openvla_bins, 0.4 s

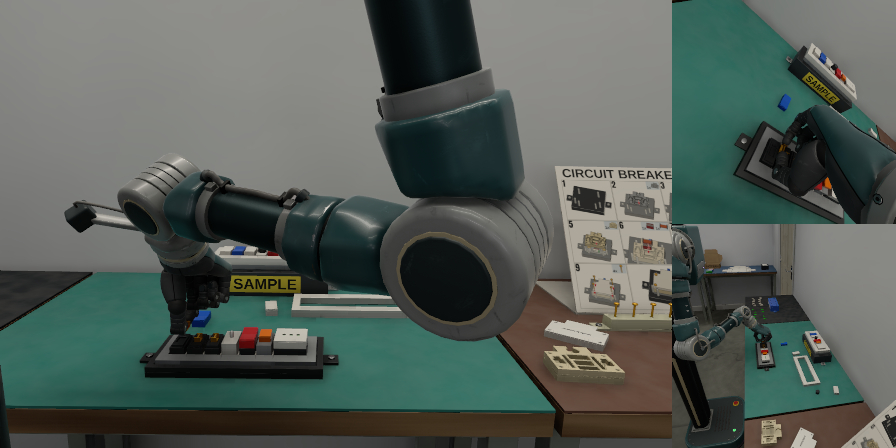R -199 143 630, -3 98 19, -1 -19 98, 4, tips 18 33 106, 18 59 108, 7 45 64, -10 42 58, -21 41 52. Base. Camera 309, 2 -98 -19

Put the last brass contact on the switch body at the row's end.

123 131 129 128 127 128 1 128 128 128 128 128 128 128 128 128 128 128 128 128 128 128 128 128 128
